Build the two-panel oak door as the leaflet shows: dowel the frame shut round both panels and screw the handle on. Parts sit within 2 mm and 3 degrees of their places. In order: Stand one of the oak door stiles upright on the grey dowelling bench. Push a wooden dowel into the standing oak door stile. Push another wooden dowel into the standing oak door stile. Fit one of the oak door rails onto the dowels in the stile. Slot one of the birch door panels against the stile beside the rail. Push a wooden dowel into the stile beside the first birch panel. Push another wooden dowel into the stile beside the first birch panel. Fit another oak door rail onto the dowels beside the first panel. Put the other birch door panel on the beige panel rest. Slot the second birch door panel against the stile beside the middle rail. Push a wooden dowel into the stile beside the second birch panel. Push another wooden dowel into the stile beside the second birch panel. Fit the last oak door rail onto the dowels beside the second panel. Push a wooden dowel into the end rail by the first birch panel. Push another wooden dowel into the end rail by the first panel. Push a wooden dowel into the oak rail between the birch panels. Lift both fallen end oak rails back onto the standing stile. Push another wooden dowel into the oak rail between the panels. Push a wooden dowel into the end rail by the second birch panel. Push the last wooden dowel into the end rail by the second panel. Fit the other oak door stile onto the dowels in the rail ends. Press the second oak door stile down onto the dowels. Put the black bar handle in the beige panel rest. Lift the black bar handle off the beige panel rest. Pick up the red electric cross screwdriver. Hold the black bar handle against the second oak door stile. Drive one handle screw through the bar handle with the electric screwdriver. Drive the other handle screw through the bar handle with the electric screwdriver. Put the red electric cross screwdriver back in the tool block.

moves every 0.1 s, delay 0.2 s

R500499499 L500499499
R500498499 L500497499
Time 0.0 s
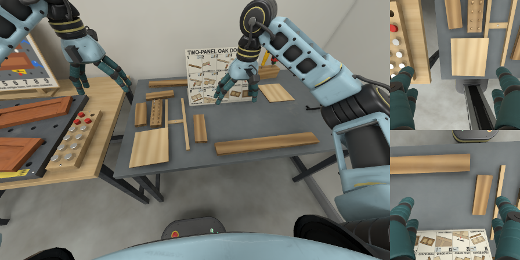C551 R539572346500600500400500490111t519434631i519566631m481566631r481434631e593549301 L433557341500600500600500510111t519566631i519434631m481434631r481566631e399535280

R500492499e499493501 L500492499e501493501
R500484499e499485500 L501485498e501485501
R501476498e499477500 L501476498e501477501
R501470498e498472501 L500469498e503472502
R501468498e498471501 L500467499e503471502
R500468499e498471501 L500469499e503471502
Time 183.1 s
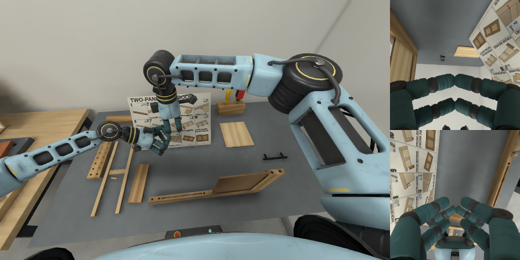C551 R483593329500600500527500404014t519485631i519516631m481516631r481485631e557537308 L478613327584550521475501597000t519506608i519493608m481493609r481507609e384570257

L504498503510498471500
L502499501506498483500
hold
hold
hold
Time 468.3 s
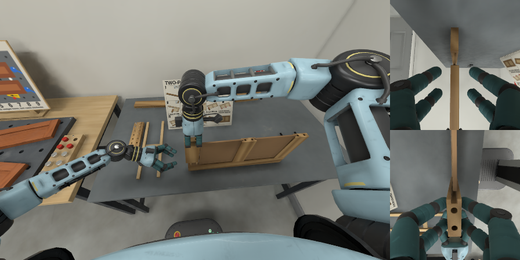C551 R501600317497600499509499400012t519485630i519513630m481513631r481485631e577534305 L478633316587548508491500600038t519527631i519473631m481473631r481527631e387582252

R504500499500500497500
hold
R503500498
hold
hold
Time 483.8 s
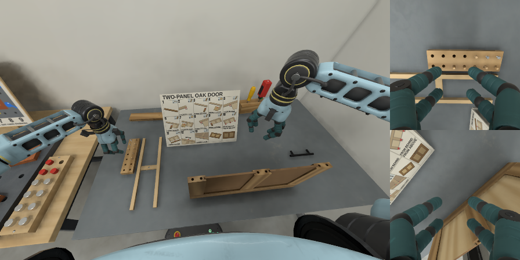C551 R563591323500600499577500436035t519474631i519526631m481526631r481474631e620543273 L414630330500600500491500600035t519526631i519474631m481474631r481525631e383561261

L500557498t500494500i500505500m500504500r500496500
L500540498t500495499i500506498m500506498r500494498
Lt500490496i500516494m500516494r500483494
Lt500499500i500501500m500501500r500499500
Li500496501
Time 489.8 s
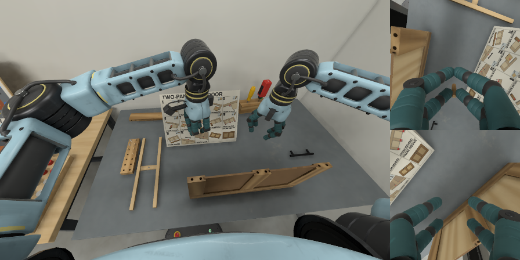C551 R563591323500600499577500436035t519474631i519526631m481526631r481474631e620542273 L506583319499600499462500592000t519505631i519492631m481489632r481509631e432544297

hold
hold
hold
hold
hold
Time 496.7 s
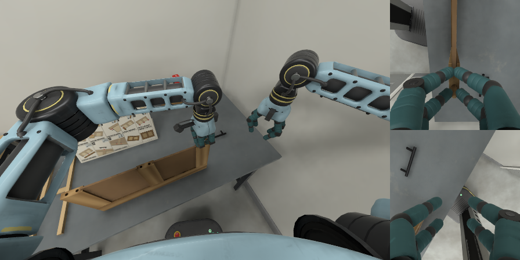C551 R563591323500600499577500436035t519474631i519526631m481526631r481474631e620542273 L509599318500600502461498592000t519505631i519492631m481489631r481509631e435547297

Lt500499499i500503499m500505498r500495498
Lt500504500i500498500m500501499r500500499
Lt500509500i500494500m500497499r500505499
Lt500510501i500492501m500496500r500506500
Lt500507501i500494501m500496500r500506500
hold
Li500499500r500501500
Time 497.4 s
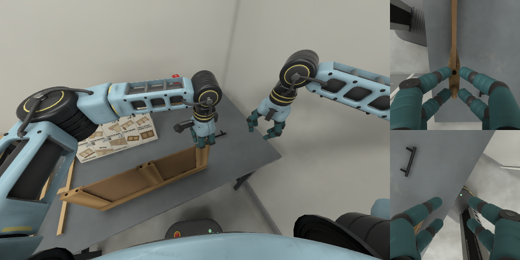C551 R563591323500600499577500436035t519474631i519526631m481526631r481474631e620542273 L509600318499600502461498592011t519514631i519486631m481486631r481513631e435547297

hold
L499496499
L499489499
L485487496
L459490492
L434495488
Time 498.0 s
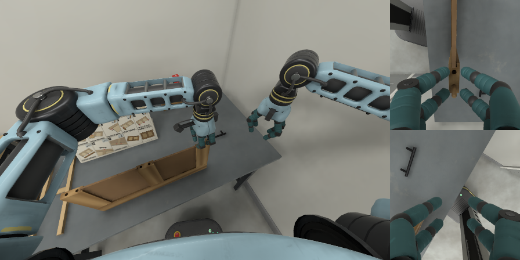C551 R563591323500600499577500436035t519474631i519526631m481526631r481474631e620542273 L508598317499600502461498592015t519516631i519485631m481484631r481515631e434546297

L419498486
L415499484
L416499484
L417499484
L417499484
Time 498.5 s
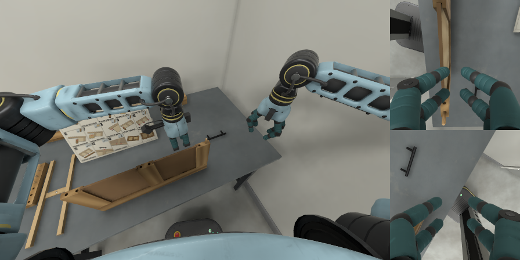C551 R563591323500600499577500436035t519474631i519526631m481526631r481474631e620542273 L481596313501600503461498592015t519516631i519485631m481484631r481515631e405547286

L416500483498500501500
L416500483
L416500483
L416500484
L417500484
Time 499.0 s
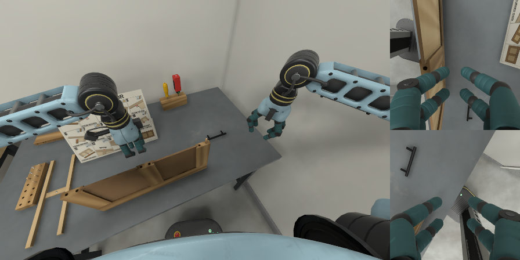C551 R563591323499600499577500436035t519474631i519526631m481526631r481474631e620542273 L446596307501600502461499592015t519516631i519485631m481484631r481515631e382549260

L417499484
L417499484
L416499484499501501500
L416499484
L416499484
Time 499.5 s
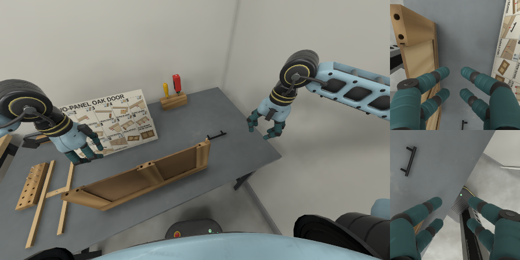C551 R563591324500600499577500436035t519474631i519526631m481526631r481474631e620542274 L412596302501600501461499592015t519516631i519485631m481484631r481515631e374550232

L417501484
L420504485e502502477
L426513485e501503485
L434525487500500502500e500503491
L443540488e500501496
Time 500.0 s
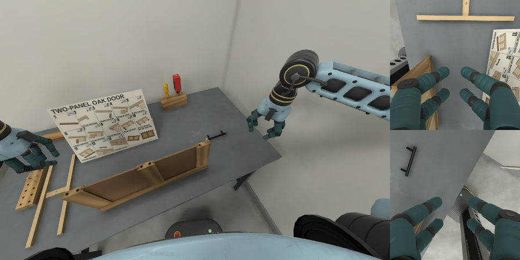C551 R563591324500600499577500436035t519474631i519526631m481526631r481474631e621542274 L380596297501600501462500593015t519516631i519485631m481484631r481515631e375549220

L450554490e500501501
L454564490500500502500e499503507
L456569490e498504514
L464558491e498505516
L478536493500500502500e499503510
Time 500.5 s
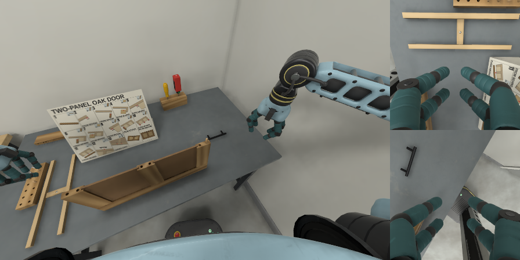C551 R563591324500600499577500436035t519474631i519526631m481526631r481474631e621542274 L356613293501600500462501592015t519516631i519485631m481484631r481515631e375550219

Le500502505
hold
hold
hold
hold
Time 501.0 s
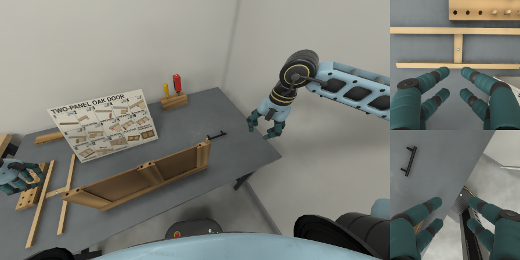C551 R563591324500600499577500436035t519474631i519526631m481526631r481474631e621542274 L347628291500600499462501593015t519516631i519485631m481484631r481515631e375552223

hold
L501500500
hold
L502499500
L501499500
L501499500
hold
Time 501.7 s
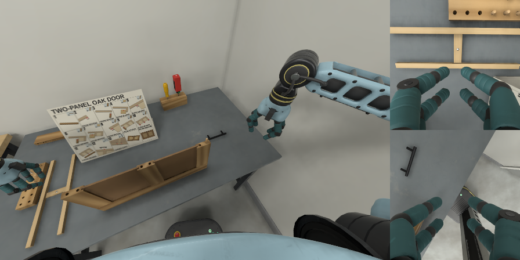C551 R563591324500600499577500436035t519474631i519526631m481526631r481474631e621542274 L347628291500600500462500593015t519516631i519485631m481484631r481515631e375552223

hold
B500501500
B502508500
B506520500
B511534500
B515545501
B517552501
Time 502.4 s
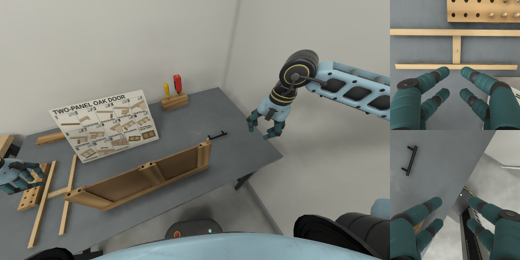C551 R562591324499600499577500436035t519474631i519526631m481526631r481474631e618542274 L346627291499600500462500593015t519516631i519485631m481484631r481515631e372552224

B517554501
B515551501
B513543501
B510531500
B506517500
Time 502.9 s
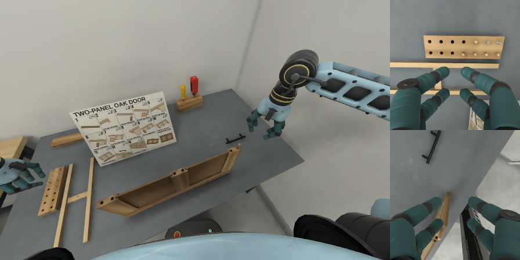C551 R563591323500600499577499436035t519474631i519526631m481526631r481474631e620542273 L348629291500600499462501593015t519516631i519485631m481484631r481515631e374551223

hold
hold
hold
hold
hold
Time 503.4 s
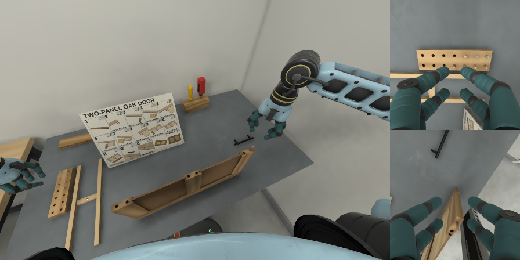C551 R564591323500600499577500436035t519474631i519526631m481526631r481474631e621542273 L348628291499600500462500593015t519516631i519485631m481484631r481515631e375551222

hold
hold
hold
hold
L501522499
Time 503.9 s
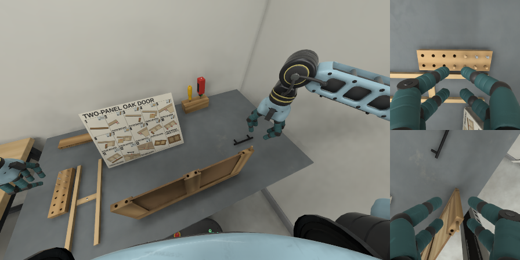C551 R563591324500600499577499436035t519474631i519526631m481526631r481474631e621542274 L347629291500600500462500593015t519516631i519485631m481484631r481515631e375552223

L500546499
L500561499
L500559498501500500500
L500540498
hold
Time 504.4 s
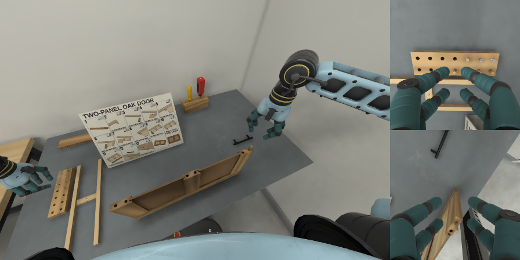C551 R563591324500600499577500436035t519474631i519526631m481526631r481474631e621542274 L347643291500600499462501593015t519516631i519485631m481484631r481515631e375554230

hold
hold
L501500499
hold
L500507500
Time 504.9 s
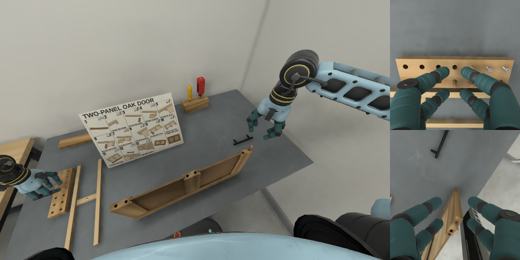C551 R563591324500600499577500436035t519474631i519526631m481526631r481474631e621542274 L347650291500600500462500593015t519516631i519485631m481484631r481515631e375555231

L499518500
L499522500
L500516500
hold
hold
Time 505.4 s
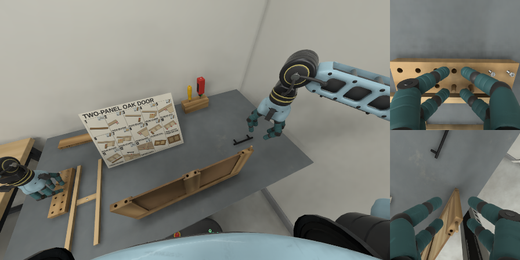C551 R563591324500600499577500436035t519474631i519526631m481526631r481474631e621542274 L346656291500600500462500593015t519516631i519485631m481484631r481515631e375558235

hold
hold
hold
Lt500496500i500503500m500503500r500497500
Lt500495500i500505500m500505500r500495500
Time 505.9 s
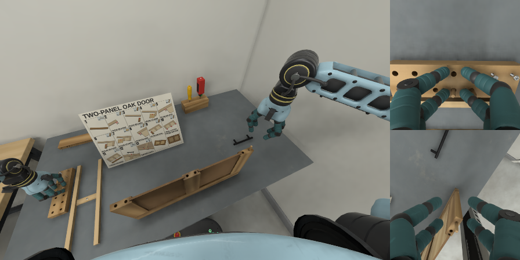C551 R563591324500600499577500436035t519474631i519526631m481526631r481474631e620542274 L346657291500600500462500593015t519516631i519485631m481484631r481515631e375558235

Lt500494500
Lt500494500i500505500m500505500r500495500
Lt500494500i500505500m500505500r500495500
Lt500494500i500505500m500501500r500499500
L500501499i500505500
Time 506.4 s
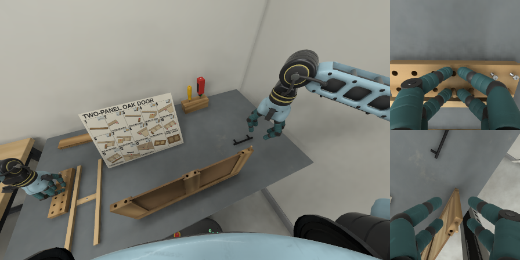C551 R563591324500600499577500436035t519474631i519526631m481526631r481474631e620542274 L346657291500600500462500593004t519510631i519489631m481488631r481511631e375558235

L500501499t500497498i500504498m500506497r500494497
Lt500495496i500509495m500511495r500489495
Lm500511495r500489495
hold
Lt500495498m500510496
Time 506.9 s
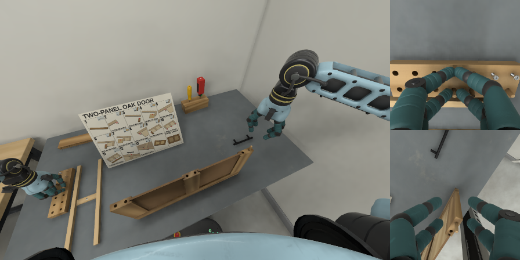C551 R563591324500600499577500436035t519474631i519526631m481526631r481474631e620542274 L346657291500600500462500593000t519506631i519493631m481489631r481509631e375558235

hold
hold
hold
hold
Lt500496499i500505498m500508497r500492497
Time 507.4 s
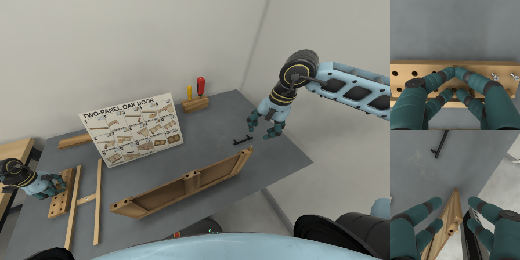C551 R563591324500600499577500436035t519474631i519526631m481526631r481474631e620542274 L346657291500600500462500593000t519506630i519494630m481490631r481509631e375558235

Lt500499500i500502499m500505499r500495499
hold
L500495499t500497498i500505497m500508497r500492497
L500487499t500495497i500508496m500511495r500489495
L500478499
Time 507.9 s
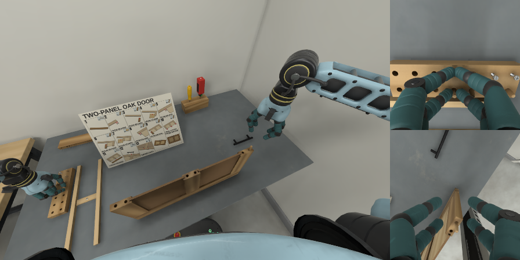C551 R563591324500600499577500436035t519474631i519526631m481526631r481474631e620542274 L346657291500600500462500593000t519506631i519493630m481489631r481509631e375558235

L502471499t500495498m500510496
L518469500m500510496r500490496
L540469501
L559470503t500496498i500507497m500509496r500491496
L568471503t500499500i500502499m500505498r500495498
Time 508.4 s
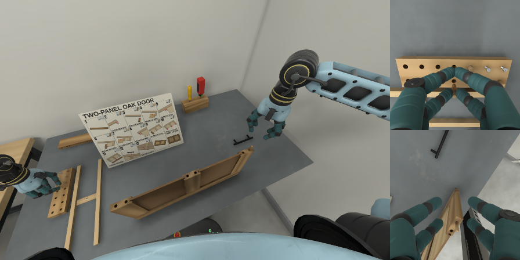C551 R563591324500600499577500436035t519474631i519526631m481526631r481474631e621542274 L348648291500600500462500593000t519506630i519494630m481490631r481509631e375555230

L571471503
L572471503i500502499
L572471503t500499499
L572472503
L572472503
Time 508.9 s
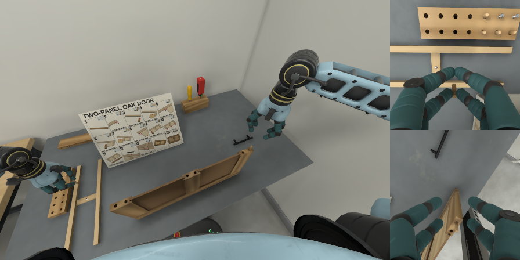C551 R563591324500600499577499436035t519474631i519526631m481526631r481474631e620542274 L374636293499600501462499593000t519506631i519493630m481489631r481509631e375551222

L572472503
L571472504
L571472506499499499500t500498500
L570472509
Re500501500 L570472511i500503499e504504554
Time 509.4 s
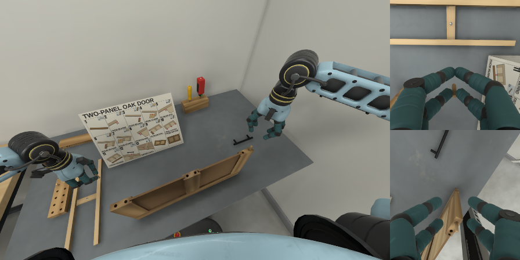C551 R563591324500600499577500436035t519474631i519526631m481526631r481474631e620542274 L404624294499600501462499592000t519507630i519493630m481489631r481509631e374551226

L571472512t500498499e509500562
L571471511
L573471507t500498499
L574471502
L573471498
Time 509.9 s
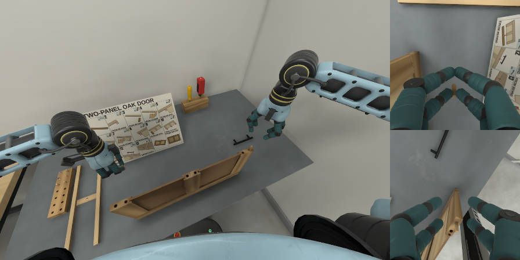C551 R563591324500600499577499436035t519474631i519526631m481526631r481474631e620543274 L436611299499600500461500592000t519506630i519493630m481489631r481509631e379553253

Re500501501 L572471494e540489561
L571471493e546486558
Re499498501 L571471493e552484554
L571472496e557483549
L571471498e562483543
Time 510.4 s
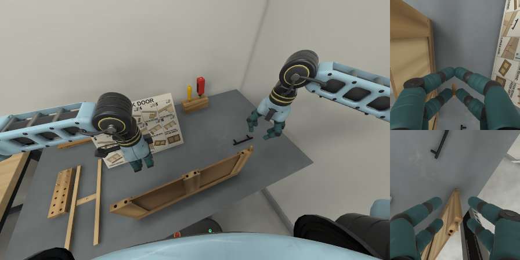C551 R563591323500600499577500436035t519474631i519526631m481526631r481474631e620543274 L466599298499600500461499592000t519506630i519493630m481489631r481509631e396548279

L571472500
L571471501
L571471501500499498500
L570472501
L554478500
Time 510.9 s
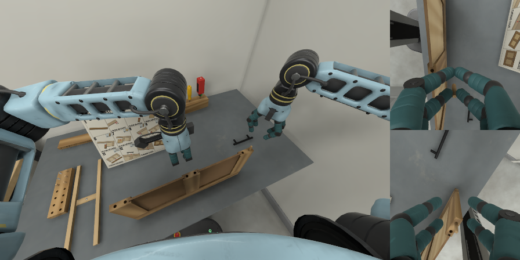C551 R563591323500600499577500436035t519474631i519526631m481526631r481474631e620542273 L493588298498600500461500592000t519506630i519493630m481489631r481509631e418542293

L531488499
L511495499
hold
hold
hold
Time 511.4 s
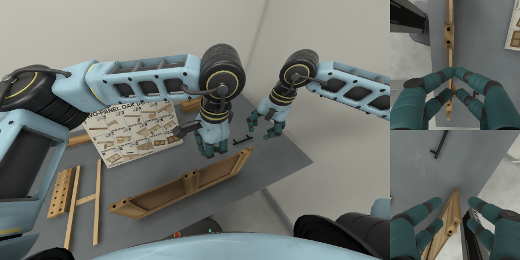C551 R562591323500600499577500436035t519474631i519526631m481526631r481474631e619542273 L512580299499600500460500592000t519506630i519493630m481489631r481509631e437536296

hold
hold
hold
hold
hold
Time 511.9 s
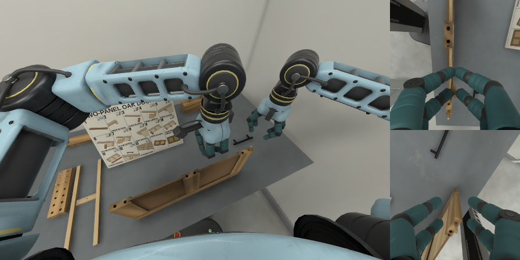C551 R563591323500600499577500436035t519474631i519526631m481526631r481474631e620542273 L513580299500600500460500592000t519506630i519493630m481489631r481509631e437537296

hold
B500499500
B500498500
B501496500
B501495500
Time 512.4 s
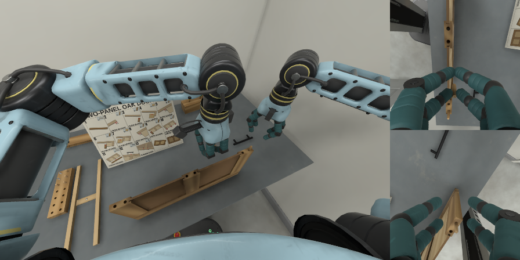C551 R563591323500600499577500436035t519474631i519526631m481526631r481474631e620542273 L513580299500600500460500592000t519506630i519493630m481489631r481509631e437537296

B501494500
B501494500
B502493500
B502492500
B501491500
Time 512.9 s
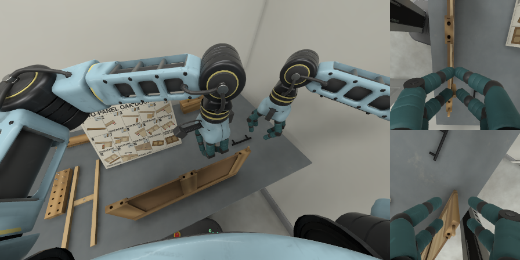C551 R563591323500600499577500436035t519474631i519526631m481526631r481474631e620542273 L513580299500600500460500592000t519506630i519493630m481489631r481509631e437537296

B501490500
B502490500
L499499498 B502490500
B502489499
B502489499
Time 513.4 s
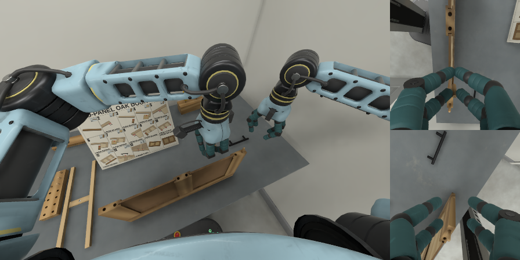C551 R563591323500600499577500436035t519474631i519526631m481526631r481474631e620542273 L513580299500600500460500592000t519506630i519493630m481489631r481509631e437537296

B502489500
B502490500
B502490500
B502490500
B502490500
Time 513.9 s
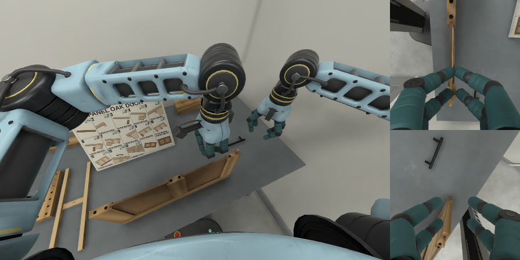C551 R563591323500600499577500436035t519474631i519526631m481526631r481474631e620542273 L513580299500600500460500592000t519506630i519493630m481489631r481509631e437536296

B502491500
B501492500
B501492500
B501493500
B501494500
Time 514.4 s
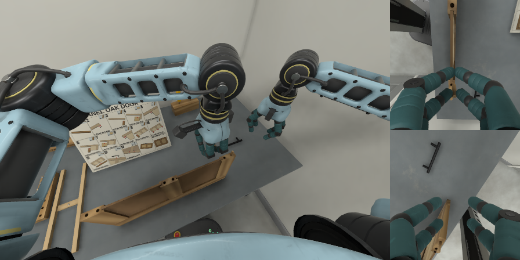C551 R563591323500600499577500436035t519474631i519526631m481526631r481474631e620542273 L513580298500600500460500592000t519506630i519493630m481489631r481509631e437537296

B501496500
B501497500
B501497500
hold
hold
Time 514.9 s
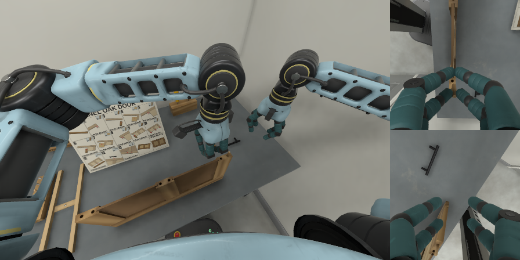C551 R562591323500600499577500436035t519474631i519526631m481526631r481474631e620542273 L512580299500600500460500592000t519506630i519493630m481489631r481509631e436537296

B500499500
B500497500
B501494500
B501493499
B501491499
